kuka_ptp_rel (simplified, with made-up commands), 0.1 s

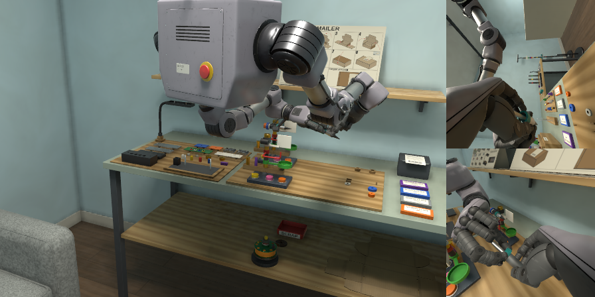R joints 51 -9 54 36 -95 -24, 615 -39 985, -44 27 -85, 65 75 -10, 11, tips 16 33 125, 22 60 125, 5 57 124, -12 43 56, -28 40 51. L joints 28 -5 82 76 -87 -125, 588 -9 997, 57 -69 -45, 58 72 -37, 18, tips 15 -27 124, 22 -61 125, 5 -60 125, -12 -43 56, -28 -40 51. Torso joints 591. Base. Camera -745 -732 1377, 69 65 -30, 69 -72 2

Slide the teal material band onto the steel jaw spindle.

R: GRIP(0.0)
L: PTP_REL {A1 0.11, A2 0.03, A3 -0.09, A4 0.12, A5 -0.23, A6 -0.04}
L: GRIP(3.3)
